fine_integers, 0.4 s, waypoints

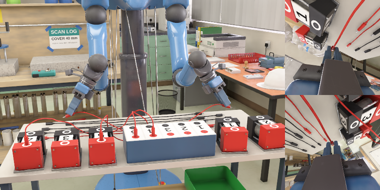R 584 -341 974, 14 -54 -83, 95 -15 26, 13. L 593 308 974, 18 53 -83, -95 -11 -28, 13. Base. Camera 1793 -228 1399, -95 14 -29, 15 99 -1
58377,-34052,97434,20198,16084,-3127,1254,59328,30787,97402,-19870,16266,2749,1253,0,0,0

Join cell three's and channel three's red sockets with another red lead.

63488,-34422,102638,23063,14553,1622,48,63422,22384,102425,-22398,14970,-2321,0,-6,1,0
